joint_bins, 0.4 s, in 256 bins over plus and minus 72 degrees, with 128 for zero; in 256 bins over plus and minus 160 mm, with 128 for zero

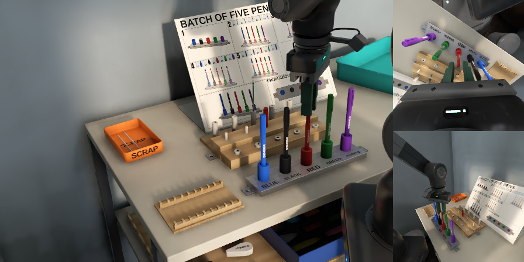R joints 38 13 120 0 48 159, 240 -220 149, 0 0 -100, 29 96 0, 20. Torso joints 441. Camera 257 629 550, 22 -85 -47, -97 -21 -7

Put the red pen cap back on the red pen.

128 124 123 127 137 117 47 128
